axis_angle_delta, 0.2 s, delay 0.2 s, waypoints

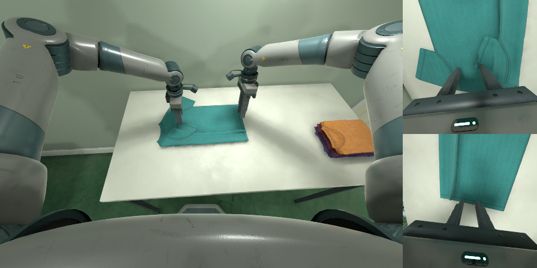R 617 -200 62, -24 -1 -97, 97 6 -24, 36. L 617 111 26, -1 1 -100, -100 -6 1, 60. Base. Head 0 57. Camera 126 -1 636, 54 0 -84, 0 -100 0

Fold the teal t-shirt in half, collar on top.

right position: 2.9 0.2 -0.2; rotation: 0.01 -1.00 0.00 3.0
left position: 5.2 0.3 1.1; rotation: 0.08 1.00 0.00 1.3; gripper: 4.7
